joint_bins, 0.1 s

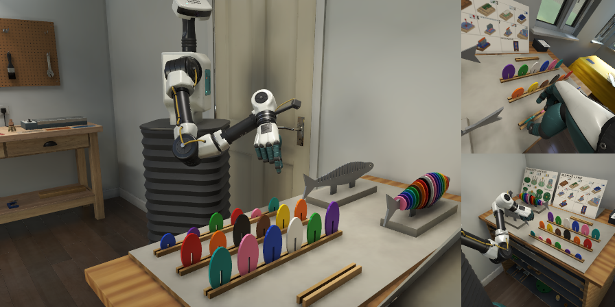R joints 12 32 113 -7 -110 90, 418 -472 160, 25 -3 -97, -2 -100 2, 28, tips 15 16 124, 15 76 126, 6 43 74, -10 40 66, -22 39 60. Torso joints 414. Base. Camera 488 -1537 439, -20 96 -22, 98 20 -1

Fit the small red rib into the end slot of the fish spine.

114 151 129 152 126 162 82 128 128 128 128 128 128 128 128 128 128 128 128 128 128 128 128 128 128 128
